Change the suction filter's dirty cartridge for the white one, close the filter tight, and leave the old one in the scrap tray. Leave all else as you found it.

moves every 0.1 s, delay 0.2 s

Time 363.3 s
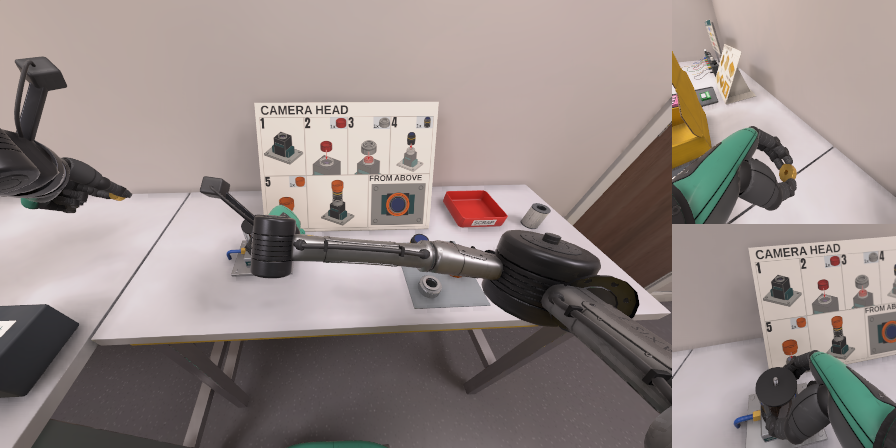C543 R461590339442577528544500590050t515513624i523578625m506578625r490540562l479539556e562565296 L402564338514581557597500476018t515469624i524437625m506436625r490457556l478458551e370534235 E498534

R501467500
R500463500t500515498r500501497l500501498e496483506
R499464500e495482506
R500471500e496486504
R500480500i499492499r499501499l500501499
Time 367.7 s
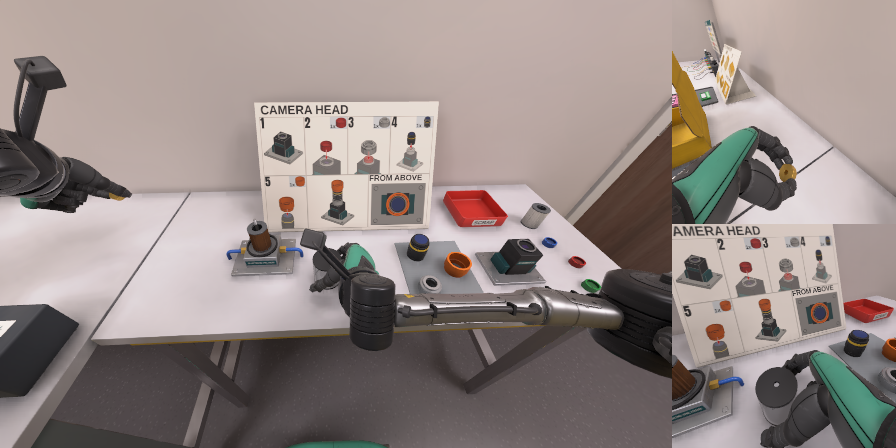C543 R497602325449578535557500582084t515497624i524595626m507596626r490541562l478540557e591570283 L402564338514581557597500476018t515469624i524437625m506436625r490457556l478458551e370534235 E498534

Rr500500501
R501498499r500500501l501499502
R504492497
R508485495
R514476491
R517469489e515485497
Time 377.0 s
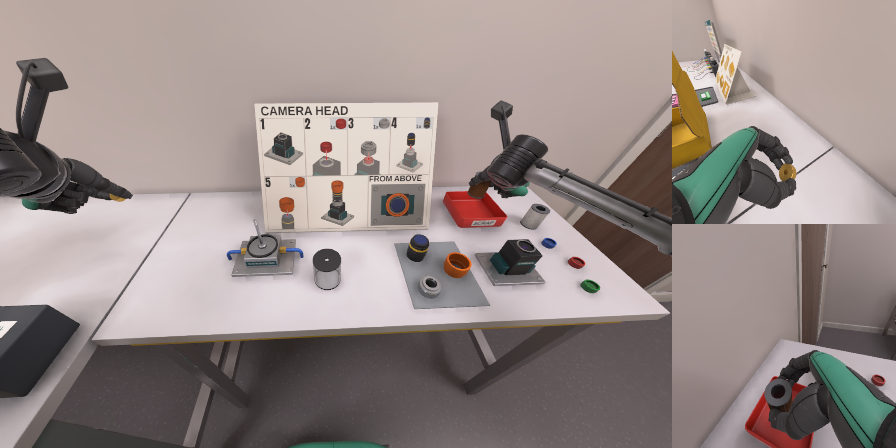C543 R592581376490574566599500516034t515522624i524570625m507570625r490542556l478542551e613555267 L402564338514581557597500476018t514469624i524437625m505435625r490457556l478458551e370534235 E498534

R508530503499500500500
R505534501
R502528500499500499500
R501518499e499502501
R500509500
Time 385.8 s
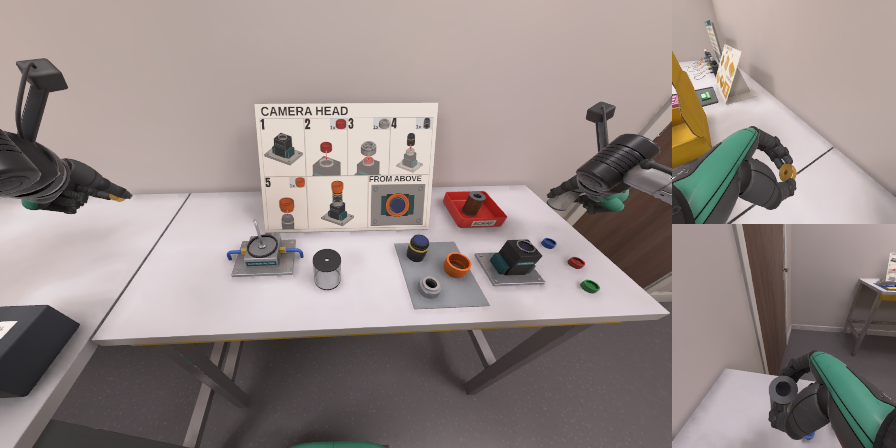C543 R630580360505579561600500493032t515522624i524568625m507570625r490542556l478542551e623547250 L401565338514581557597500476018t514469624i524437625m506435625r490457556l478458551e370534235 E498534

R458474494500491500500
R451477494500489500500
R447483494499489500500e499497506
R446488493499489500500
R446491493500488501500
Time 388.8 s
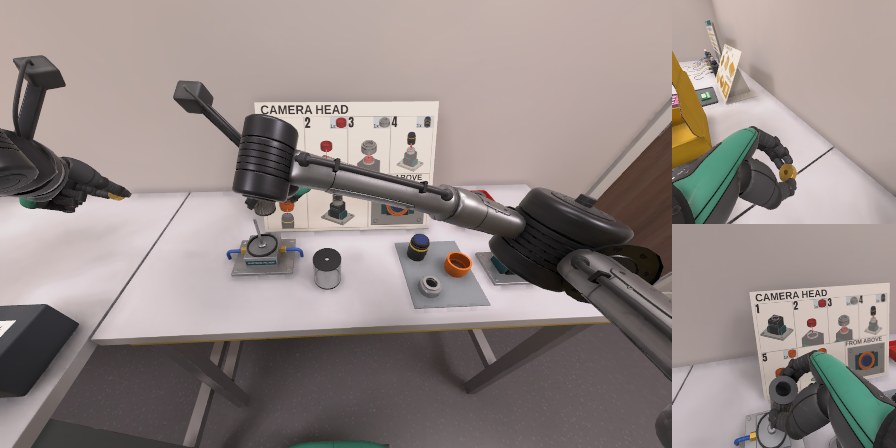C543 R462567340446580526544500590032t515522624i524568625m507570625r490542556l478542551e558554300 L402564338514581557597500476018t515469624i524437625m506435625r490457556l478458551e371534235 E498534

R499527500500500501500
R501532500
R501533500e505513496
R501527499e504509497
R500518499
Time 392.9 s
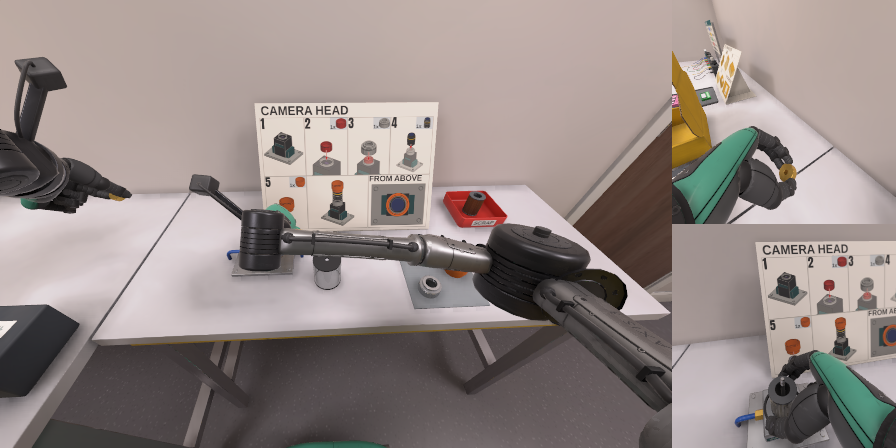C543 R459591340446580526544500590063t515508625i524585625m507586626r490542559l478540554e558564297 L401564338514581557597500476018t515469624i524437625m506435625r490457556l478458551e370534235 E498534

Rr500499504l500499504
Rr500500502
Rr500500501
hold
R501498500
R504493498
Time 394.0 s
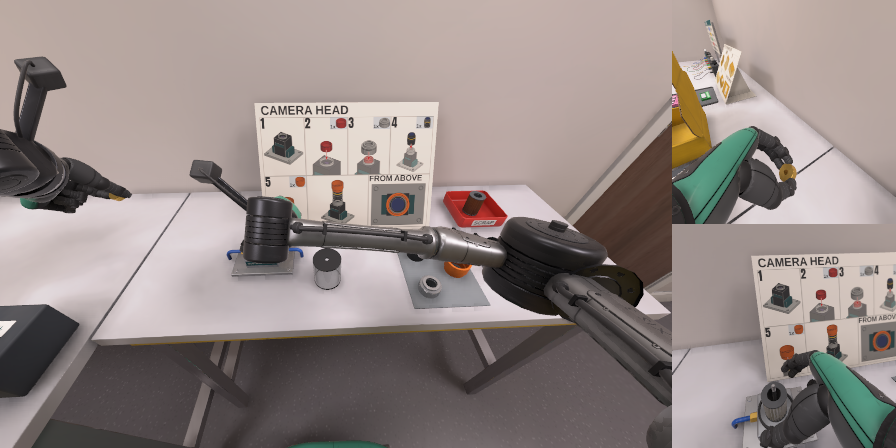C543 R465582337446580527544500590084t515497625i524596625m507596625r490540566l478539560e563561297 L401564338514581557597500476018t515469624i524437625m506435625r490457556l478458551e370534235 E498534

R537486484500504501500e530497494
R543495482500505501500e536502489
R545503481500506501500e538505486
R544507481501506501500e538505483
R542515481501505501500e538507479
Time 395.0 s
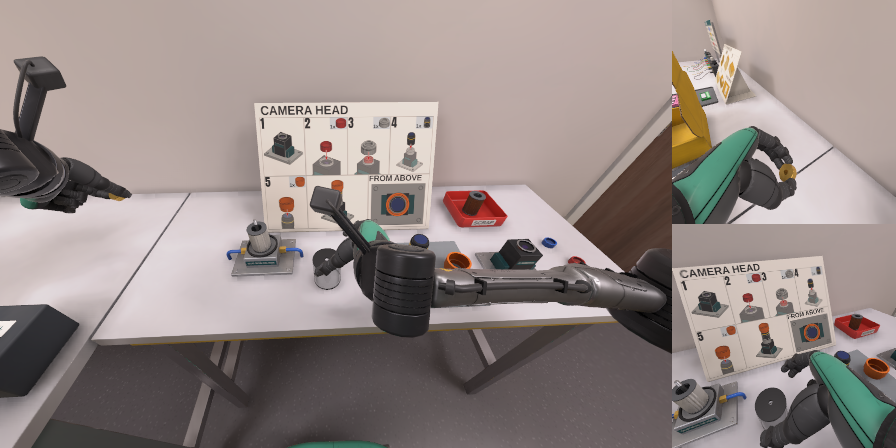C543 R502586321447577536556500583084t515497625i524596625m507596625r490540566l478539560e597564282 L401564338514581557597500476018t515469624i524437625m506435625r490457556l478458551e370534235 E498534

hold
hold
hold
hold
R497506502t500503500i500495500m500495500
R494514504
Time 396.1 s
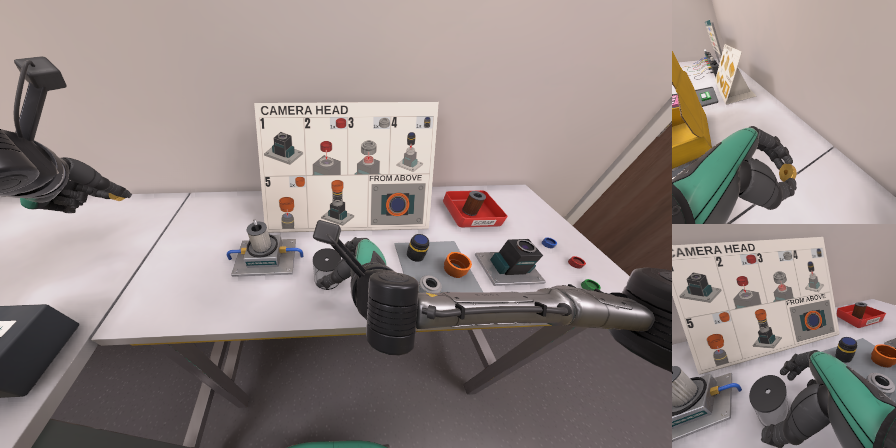C543 R499597323447577537557500582072t516502625i524589625m507589625r490540566l478539560e594568282 L401564338514581557597500476018t515469624i524437625m506435625r490457556l478458551e370534235 E498534

R495508504t500500499
R498504502t500502500i499498500m500497500l501501499
Rt500500499i499500500m499500500l501500500
Rt500501500i500501500m500501500
R500499499
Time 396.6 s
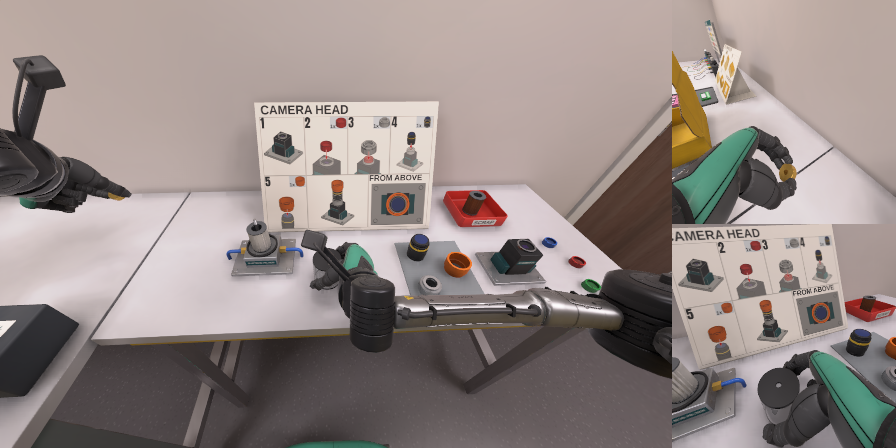C543 R496601325447577537557500582069t515505624i524588625m506588625r490540566l479539560e591570283 L401564338514581557597500476018t515469624i524437625m506435625r490457556l478458551e370534235 E498534

Rt500504500i500497500m500497500
Rt500505500i500495500m500495500
Rt500505500i500495500m500495500
Rt500505500i500495500m500495500
Rt500505500i500495500m500495500
Rt500504500i500495500m500495500
Rt500504500i500495500m500495500
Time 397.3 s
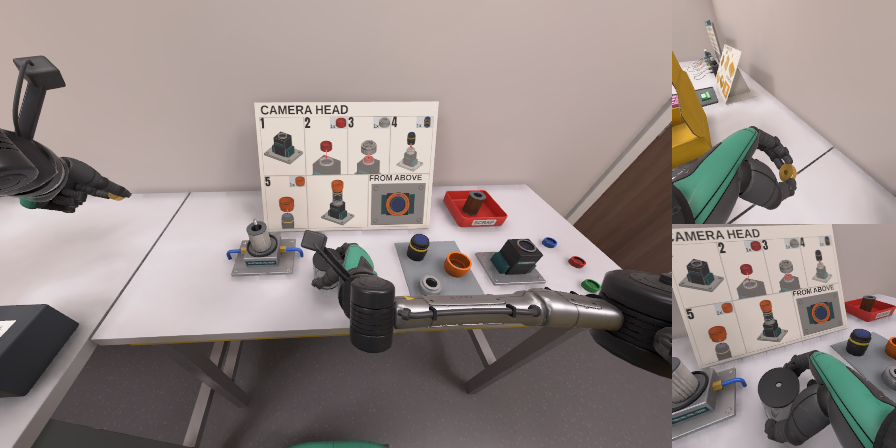C543 R496601325447577537557500582054t515512624i524581625m506581626r490540566l479539560e591570282 L401564338514581557597500476018t515469624i524437625m506435625r490457556l478458551e370534235 E498534

Rt500499500i500495500m500500499
Rt500503500i500499500m500498499
Rt500510499i500498499m500496499r500500498l500501498
Rt501516498i499496499m500493499r500500497l500500497
Rt501516498i499494499r500500497l501500497
R500499500i499492499m500491498r500500497l501500497
R500496500r500500497
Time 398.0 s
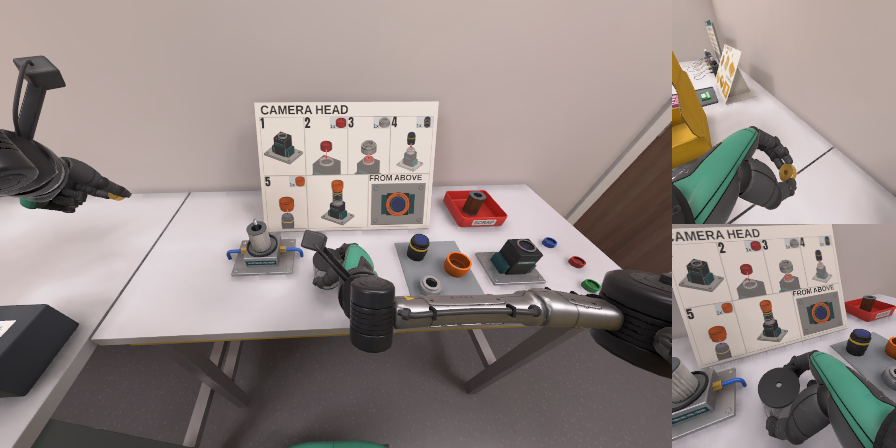C543 R496601325447577537557500582050t515514624i524578625m506579625r490540564l479539557e591570282 L401564338514581557597500476018t515469624i524437625m506435625r490457556l478458551e370534235 E498534

R500491500r500500497l500500498
R499479501r500500497l500500498
R497466502e495488509
R495459502r500501497l500501498e492484513
R493458504e489484514
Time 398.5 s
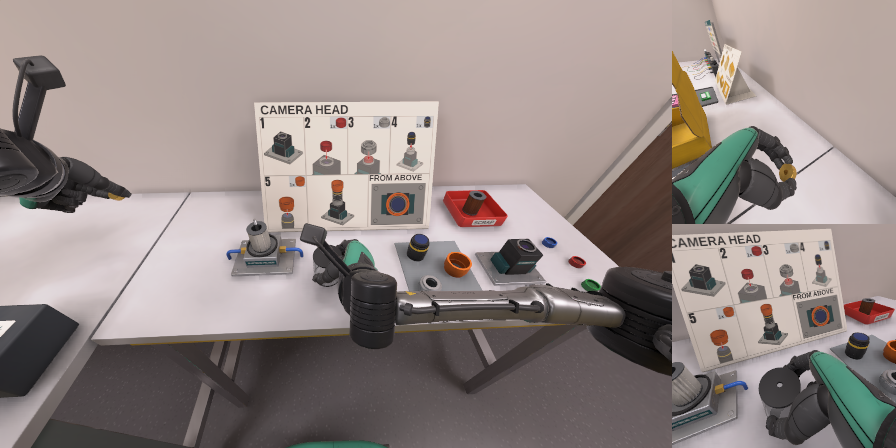C543 R496595326447576537557500582050t515514624i523577625m506578625r490540559l479539554e590568284 L401564338514581557597500476018t515469624i524437625m506435625r490457556l478458551e370534235 E498534

R488463510500498499500e485486514
R482468516500497499500r500501499l500501499e482485515
R476475521499495499500
R471480525499494499500
R469483527500493500500r500501499l500501499
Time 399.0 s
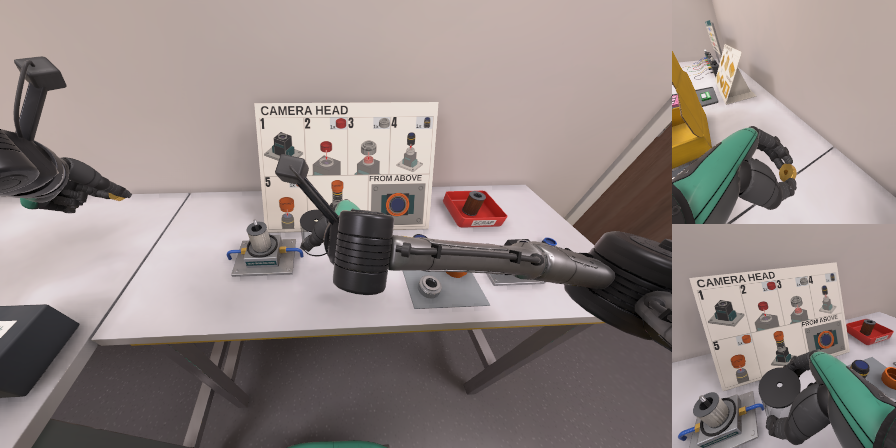C543 R489576331447577535554500584049t515514624i523577625m506578625r490541557l478541552e582560292 L401564338514581557597500476018t515469624i524437625m506435625r490457556l478458551e370534235 E498534

R469484527500493500500
R475487522500495499500
R483491515500496500500
R492495508
hold
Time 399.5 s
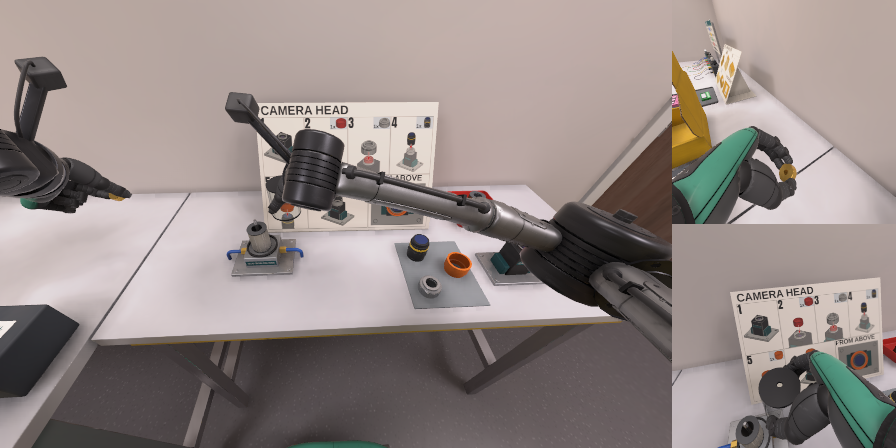C543 R474568343445579527544500590049t515514624i523577625m506578625r490542556l478542551e570556297 L402564338514581557597500476018t515469624i524437625m506435625r490457556l478458551e370534235 E498534

R500499500501500500500
hold
R499500499
R495501497
R489501495e490497503
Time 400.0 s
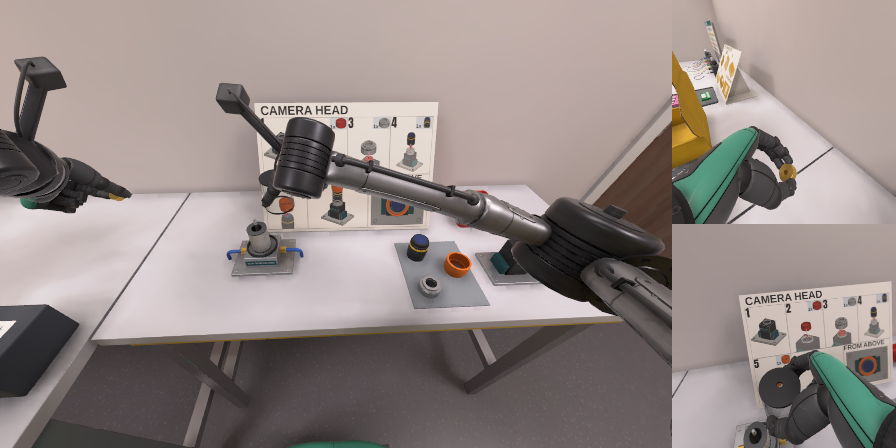C543 R473567345444578527543500590049t515514624i523577625m506578625r490542556l478542551e569556298 L401564338514581557597500476018t515469624i524437625m506435625r490457556l478458551e370534235 E498534

R481501492e482496504
R475501489e476498504
R476504489e478500502
R482508492
R491514495
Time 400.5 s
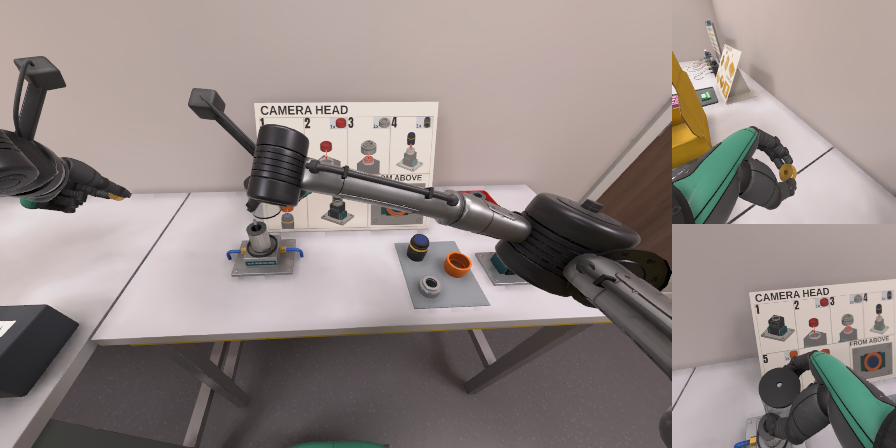C543 R464568341444578527543500590049t515514624i523577625m506578625r490542556l478542551e560555299 L401564338514581557597500476018t515469624i524437625m506435625r490457556l478458551e370534235 E498534

R498520498
R500527499
R500531500
R500529499e504511497
R501523499e503507498
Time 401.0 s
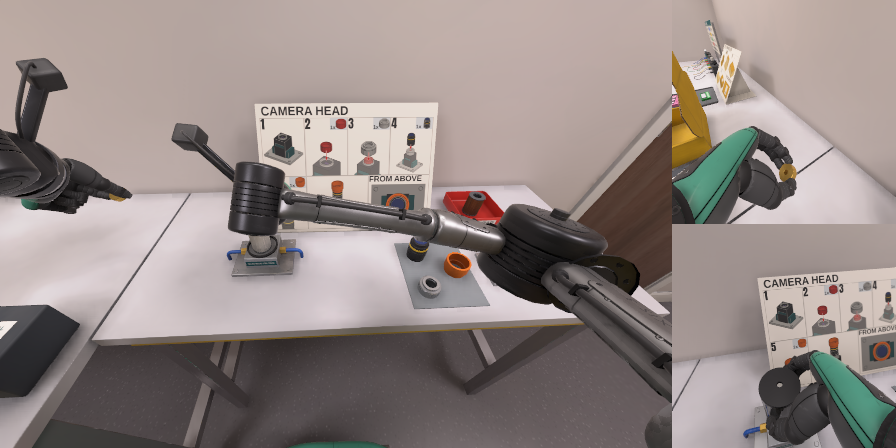C543 R460579340444578527543500590049t515514624i523577625m506578625r490542556l478542551e559561298 L401564338514581557597500476018t515469624i524437625m506435625r490457556l478458551e370534235 E498534

R501516499
R501510500
R500506500
R500504500
R500502500
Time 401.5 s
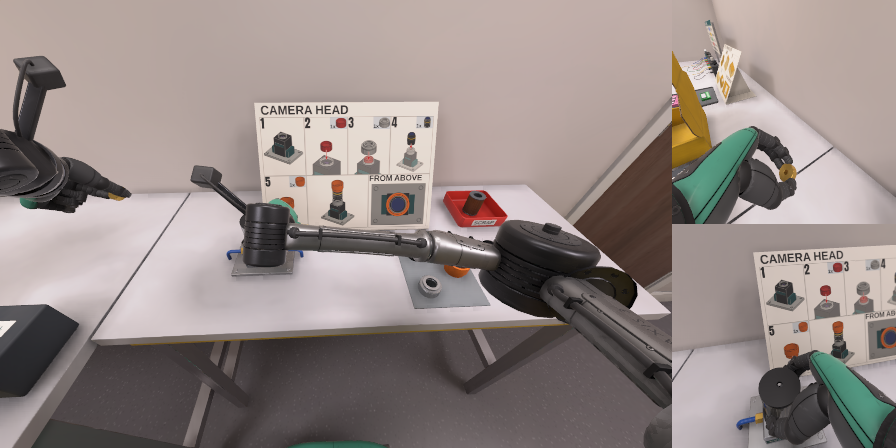C543 R460589340444578527543500590049t515514624i523577625m506578625r490542556l478542551e560564297 L401564338514581557597500476018t515469624i524437625m506435625r490457556l478458551e370534235 E498534

hold
hold
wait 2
R500502500
R500505500
R500506500
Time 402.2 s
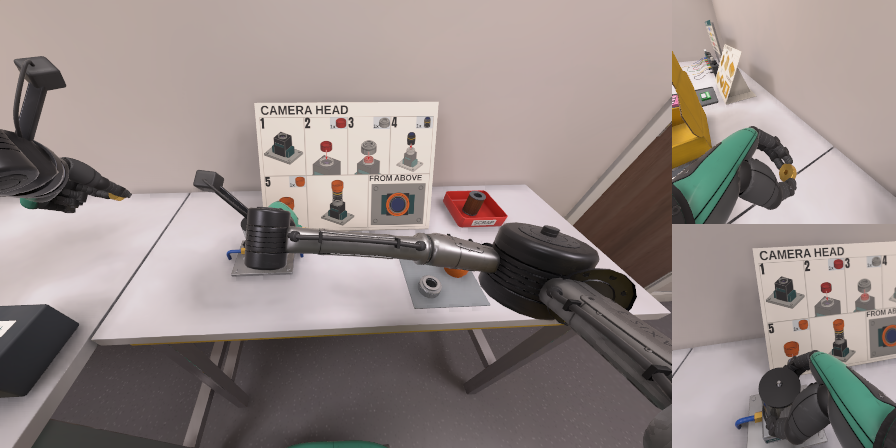C543 R460590340444578527543500590049t515514624i523577625m506578625r490542556l478542551e560564297 L401564338514581557597500476018t515469624i524437625m506435625r490457556l478458551e370534235 E498534

R500504499
hold
hold
Rt499515498r499501500
hold
Rt499511499i500495500m499494499
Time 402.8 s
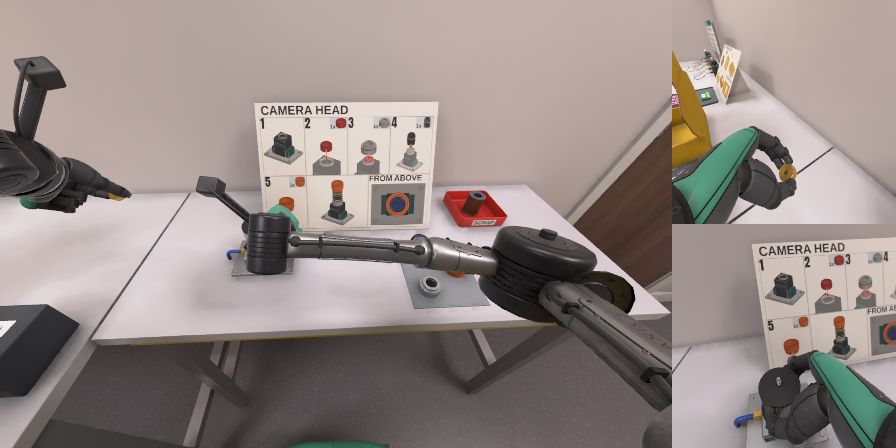C543 R460591340444578527543500590051t516512624i524578625m507579625r490543556l478542551e560565296 L401564338514581557597500476018t515469624i524437625m506435625r490457556l478458551e370534235 E498534

Rt500504500i500498500m500498500r501500500
R500500500t500499500i500501500m500501500r501499500
Rt500499500i500501500m500501500
Rt500498500i500502500m500502500
Rt500498500i500502500m500502500
Rt500495500i500506500m500506500r500500501l500499501
Rt500490500i500511500m500511500r500499502l501497503
Rt500487500i500515500m500514500r500498506l500499504
Rt499491500r499499504l500499503
Rr499499503l501499505
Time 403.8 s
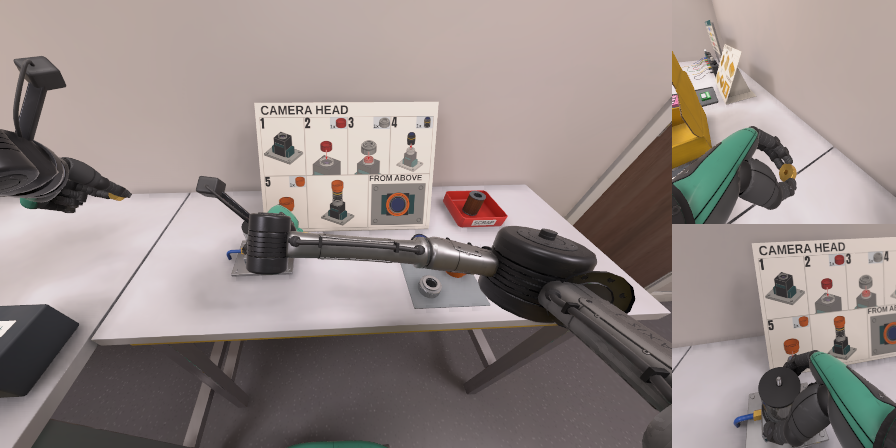C543 R460592340444578527543500590075t516502624i524591626m507591625r491541559l478540553e560565296 L401564338514581557597500476018t515469624i524437625m506435625r490457556l478458551e370534235 E498534

Rr500500502l501499504
Rr500500502l501500504
Rr500500502l500500502
R501498500r500500502
R504493498r500500502
R508486496r500500502
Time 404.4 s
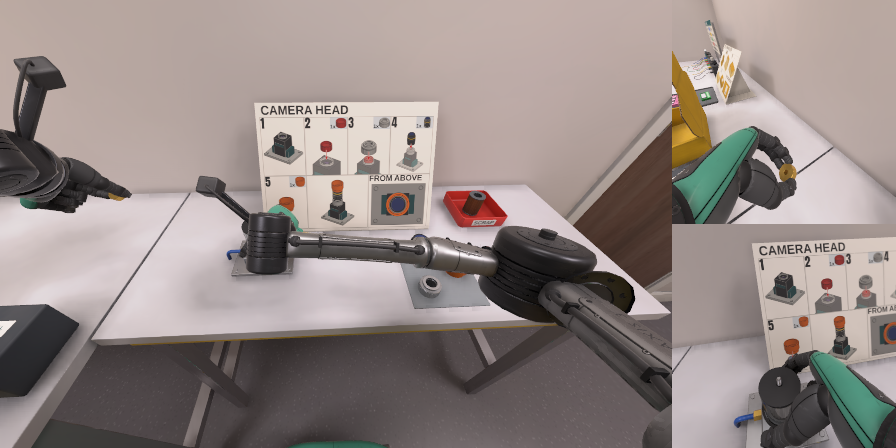C543 R460592340444578527543500590084t515497624i524596625m507596625r490540564l479539559e560565296 L401564338514581557597500476018t515469624i524437625m506435625r490457556l478458551e370534235 E498534

R514477494e513490502
R520470492e517487502 L502499500500499500500
R526471491500502500500e521488500 L510500500498495499500
R531475493500504500500e523491498 L521501501494491498500e508477530
R539482496500507501500e527495495 L534501502489485497500
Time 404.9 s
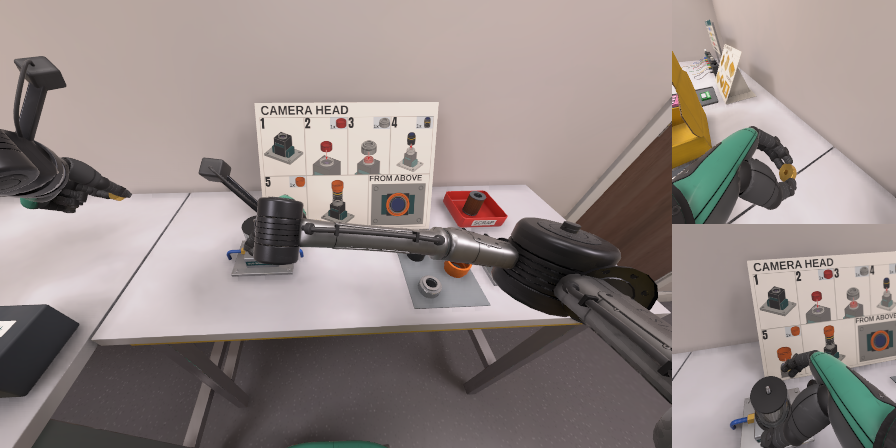C543 R467581337444578527544500590084t515497624i524596625m507596625r490540566l479539559e568560297 L402564338513581557597500478018t515469624i524437625m506435625r490457556l478458551e371532238 E498534

R545489498500509501500e531498492 L544502503486481496500t501487496i500504499m499507497
R549492499500511501500e533498489 L549501504485479496500t501486496m499508497
R550493499500512500500e533497487 L549501503484478496500t501485495i499505499e547466559
R549493499500512500500e532497485 L548501502484478496500e552474552
R547493498500511500500e531497484 L548501502484478496500e555477545
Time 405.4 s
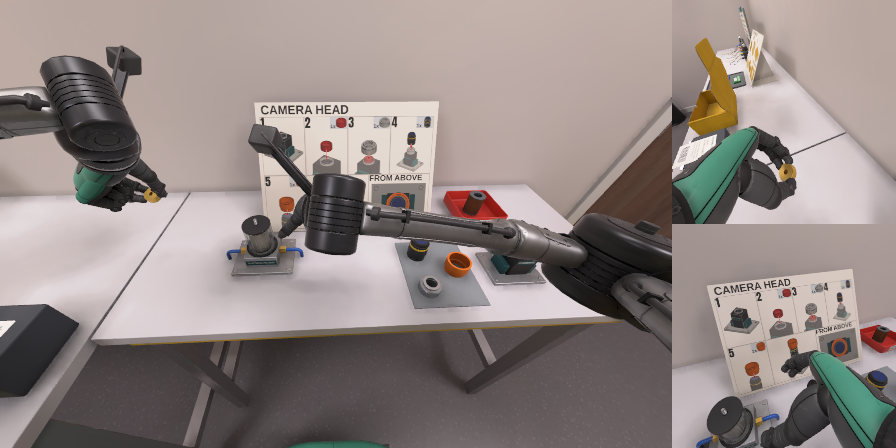C543 R490573335447577536557500582084t515497624i524596625m507596625r490540566l479539559e584558292 L422566338503591541599493510017t515468624i524437625m506435625r490457556l478458551e387513266 E498534

R538494499500509500500e525497486 L547502502484478496500m500509497e560478537
R526496500500506500500e517497490 L547502503485478496500e562480530
R513499500 L545502503486479496500e559490525
L541504503486481496500e555497520
L530510502490486497500e544500514
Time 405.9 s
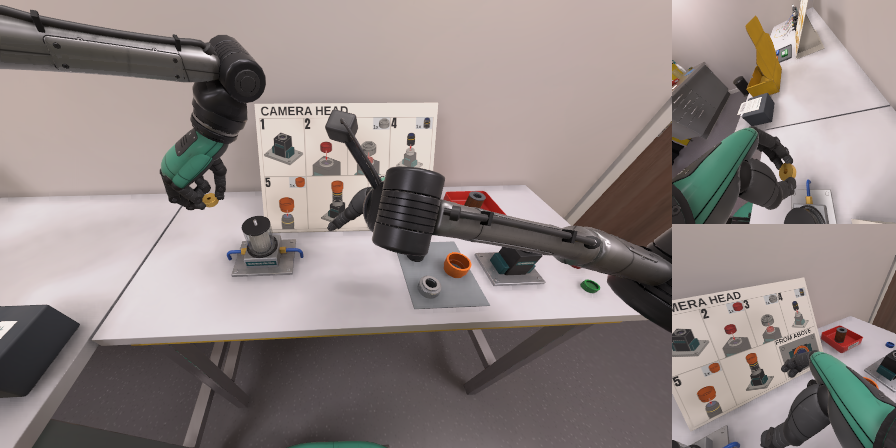C543 R509570334453576544569500573084t515497624i524596625m507596625r490540566l479539559e595557286 L447567339497599514586495551017t515468624i524437625m505435625r490457556l478458551e419503285 E498534

L519515501494491498500e530501508
R500500499 L508517500497495499500e516504505
L502514500e506503502
L499508499t500489497i499504499m500508497e501501501
Lt500491497m500507497
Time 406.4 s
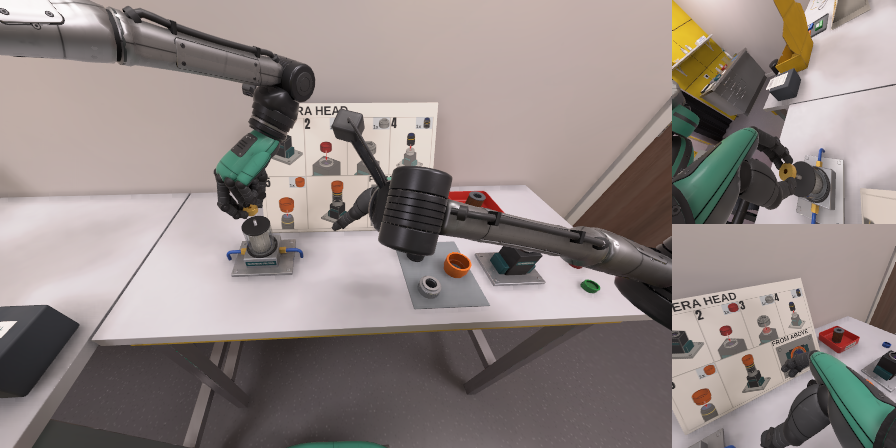C543 R510570334453577544569500573084t515497624i524596625m507596625r490540566l479539559e595557286 L459573339499600500574501567017t515468624i524436625m505435625r490457556l478458551e433504290 E498534

hold
Li500504499
L500500500
hold
L500500500
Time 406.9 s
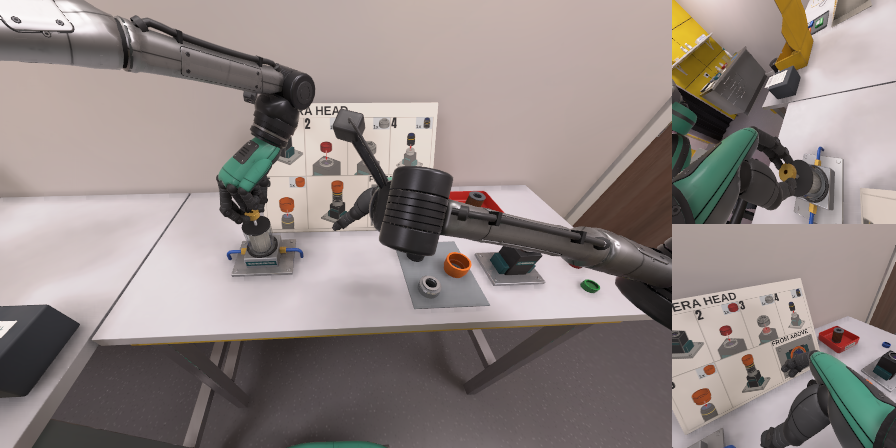C543 R510570334453577544569500573084t515497624i524596625m507596625r490540566l479539559e595557286 L459575339499600500575501567017t515468624i524437625m505435625r490457556l478458551e433504290 E498534

L500501501
L500502501
L500503501
L500503500
L500503500
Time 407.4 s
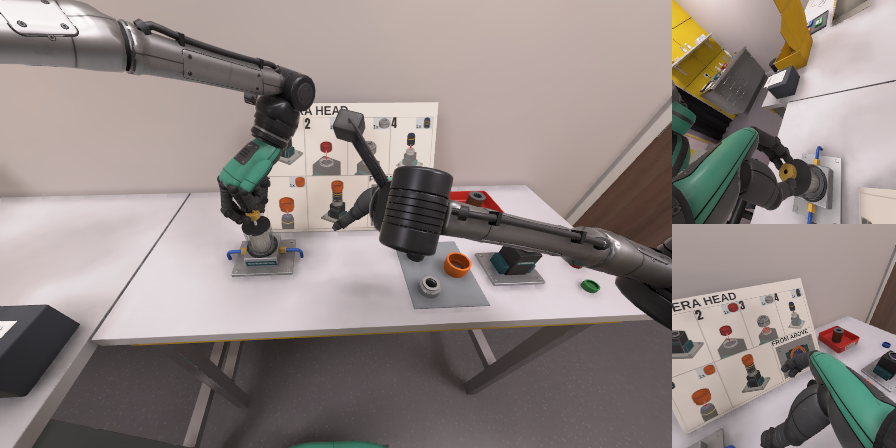C543 R510570334453577544569500573084t515497624i524596625m507596625r490540566l479539559e595557286 L459576339499600500575501567017t515468624i524437625m505435625r490457556l478458551e434505290 E498534

L499503499
L500503499
L500502500
hold
L500500500
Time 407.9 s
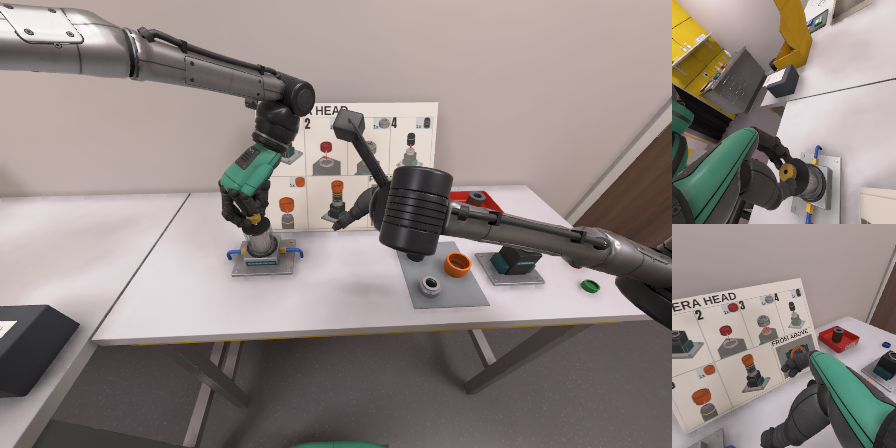C543 R510570334453577544569500573084t515497624i524596625m507596625r490540566l479539559e595557286 L459578339499600500575501567017t515468624i524437625m505435625r490457556l478458551e434506291 E498534

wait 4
L500499499
Lt499490497m501507497
hold
hold
L500502500t500487496i499505498m500509496
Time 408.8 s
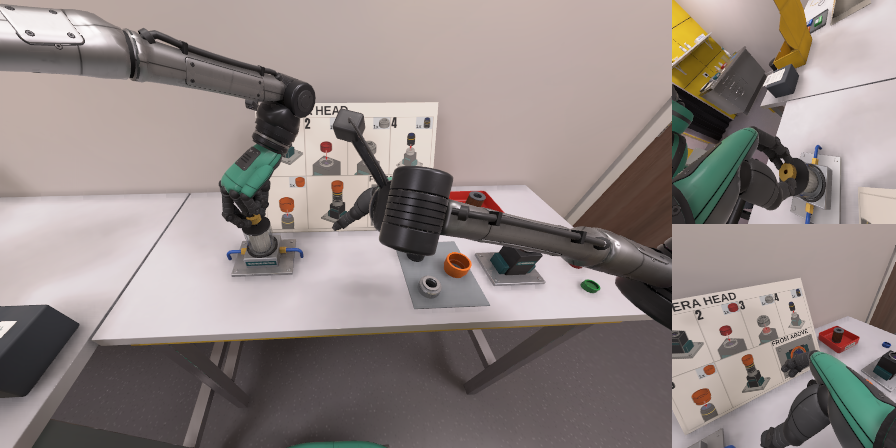C543 R510570334453577544569500573084t515497624i524596625m507596625r490540566l479539559e595557286 L459578339499600500575501567017t515468624i524437625m506435625r490457556l478458551e433506291 E498534

L500504500500504500500t500486496
L500503499500523500500e498490494
L500501499500544499500t501484495i499505499m499510496e488487491
L500501499500555500500t501482494i498506499
L500500499501557500500t501480493i498507498m500511496
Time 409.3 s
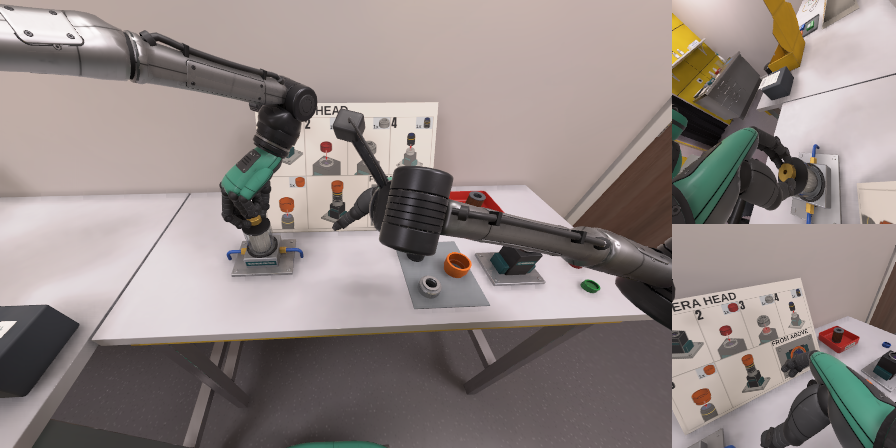C543 R510570334453577544569500573084t515497624i524596625m507596625r490540566l479539559e595557285 L459579339500600500588500548017t514469624i524438625m506435624r490457556l478458551e431503289 E498534

L500500499501557500500t501479493i498508498m500511496
L500500499500557500500e458499483
L499500499500557500500
L499500499500557500500e446515478
L499500499501557500500
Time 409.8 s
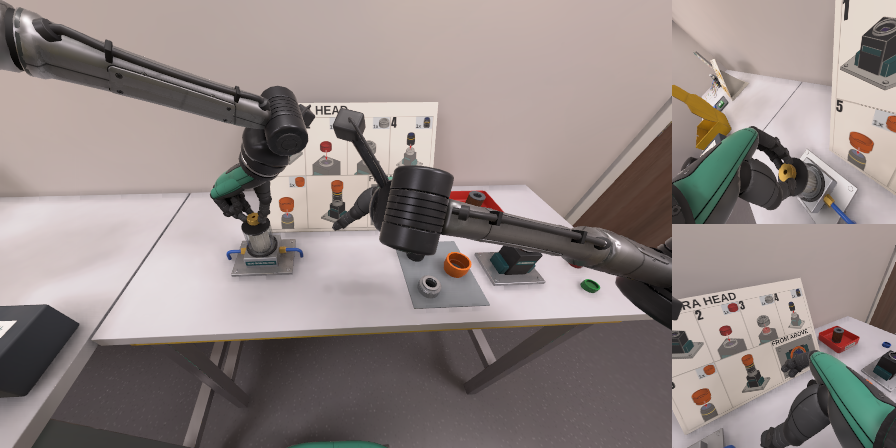C543 R510570334453577544569500573084t515497624i524596625m507596625r490540566l479539559e595557286 L459579339500600500586500449016t515468624i523438625m506436624r490457556l478458551e412499280 E498534

L499500500501557499500e446527471
L499500500501557499500
L498500500501556499500
L499499501501551500500
L499499501501545500500
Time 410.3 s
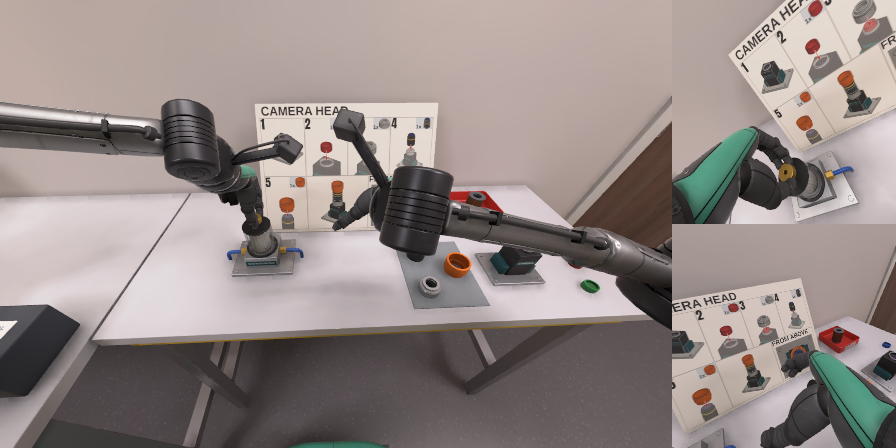C543 R510570334453577544569500573084t515497624i524596625m507596625r490540566l479539559e595557286 L459579339500600499499499400016t515468624i523438625m506436624r490457556l478458551e388512266 E498534

L499499502501542499500
L499499502501542499500e492526500
Re500500501 L499499502500542499500e496533507
L499499502500545499500e502536515
L499499502500549499500
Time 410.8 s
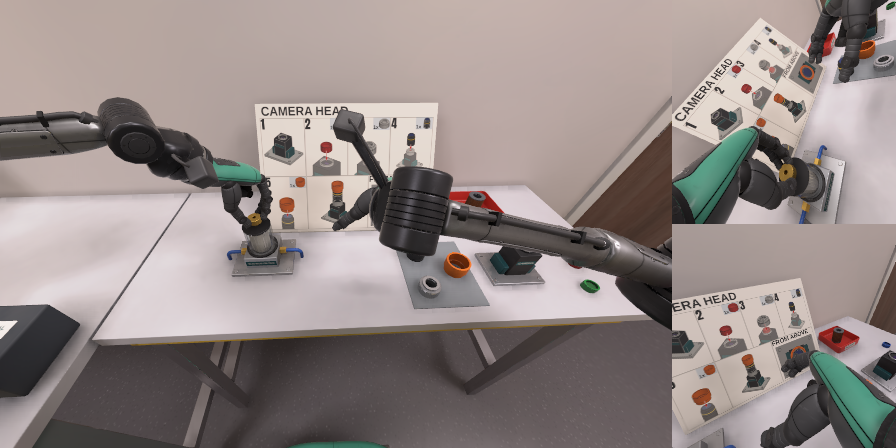C543 R510570334453577544569500573084t515497624i524596625m507596625r490540566l479539559e595557286 L459579338499600500426499433016t516468624i523438625m506436624r490457556l478458551e382524264 E498534

L500500502499553499500t498479492i499508497
L500500502499556499500
L500500501500557499500e536505539
L501500501500557500500
L502500501500557500500e545496534
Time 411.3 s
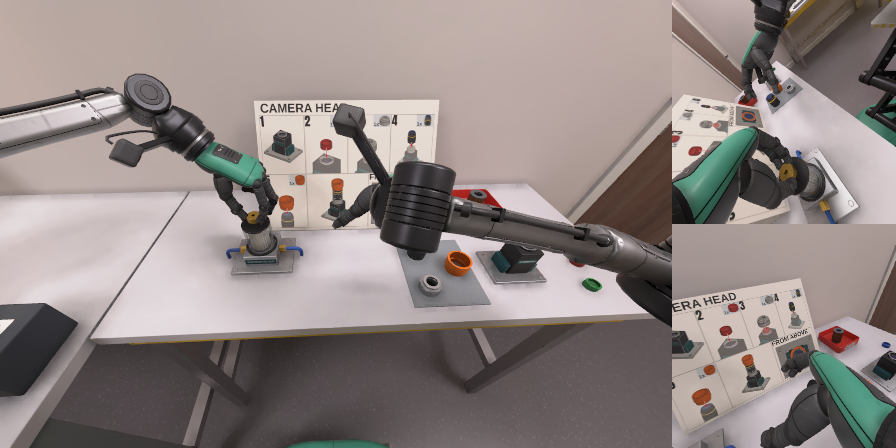C543 R510570334454577544569500573084t515497624i524596625m507596625r490540566l479539559e595557286 L458579338500600500405500531016t516468624i524437625m506436624r490457556l478458551e393533279 E498534

L502500500499558500500
L502500500499557501500e546496525
L502500500499554501500e542489519
L502500499500545501500e532480511
L501500499500525501500
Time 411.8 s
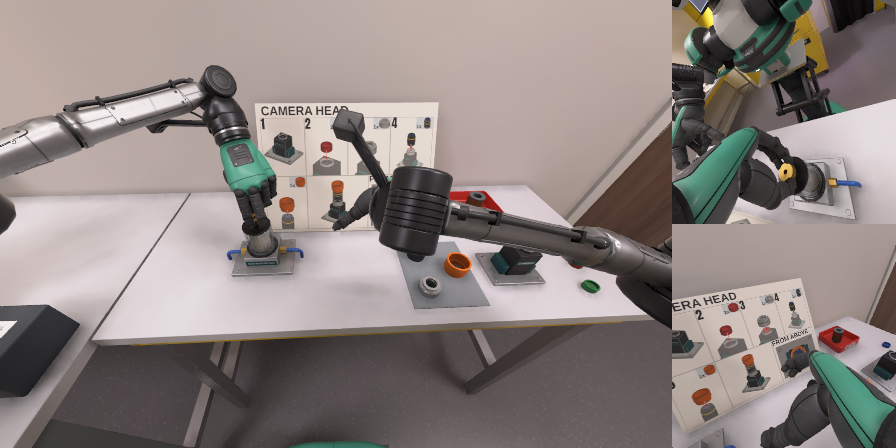C543 R510570334454577544569500572084t515497624i524596625m507596625r490540566l479539559e595557285 L458579339501600500468500595016t515468624i524438625m506436624r490457556l478458551e415530293 E498534

hold
hold
hold
L501498499t499487496i499504499m500507497e502497501
L501497499499496500500t500498500i500501500m500501500e500496499
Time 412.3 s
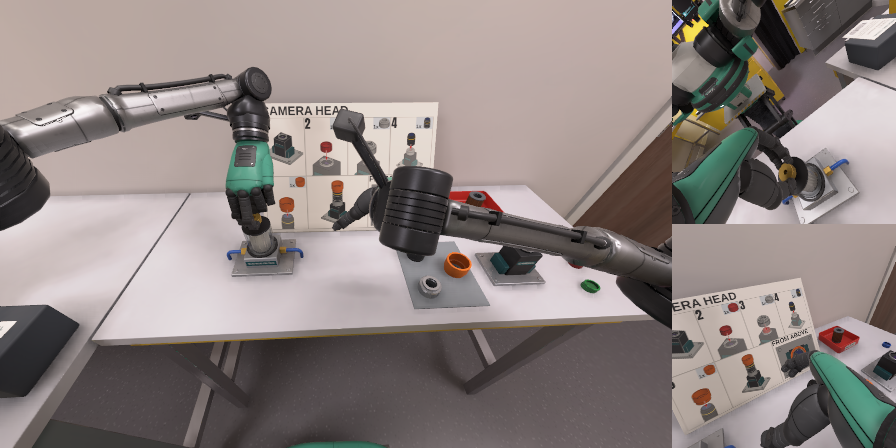C543 R510570334453577544569500573084t515497624i524596625m507596625r490540566l479539559e595557285 L458579339500600500499500600016t515468624i524438625m506436624r490457556l478458551e419527294 E498534

L501497499500477500500t500501500i500499500m500499500e489497496
L501497499500456500500t500501500i500499500m500499500
L500498499500445500500t500501500i500498500m500498500e462501483
L499499499499443499500t500502500i500498500m500497500
L499499499500443499500t501504499i500496499m500496500r500502502l500501502e454497470
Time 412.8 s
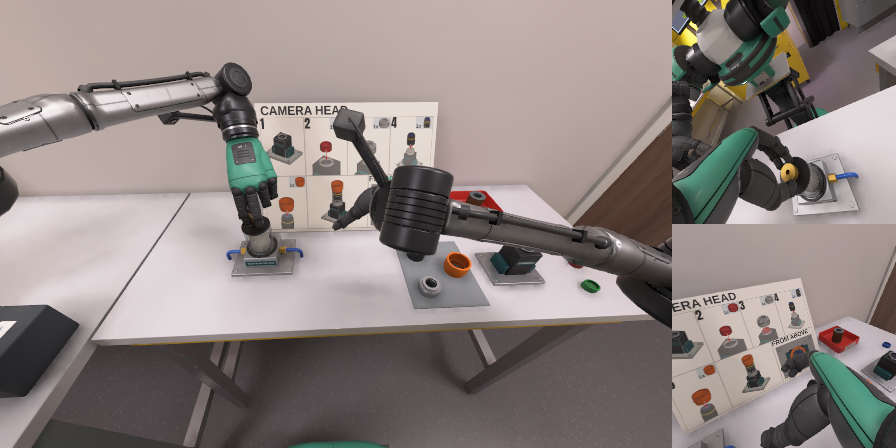C543 R510570334453577544569500573084t515497624i524596625m507596625r490540566l479539559e595557286 L459578339499600500448499586022t514472624i524435625m506434625r490457556l478458551e410526290 E498534

L499499499500443499500t501505500i500496500m500498501r500501504l501502503
L500499499500443499500t500503500r500502507l501502505e459493462
L500499500500443499500m501499500l500501504
L500499500501446499500r500500504e472489463
L500499499501449499500r500500502l500500502
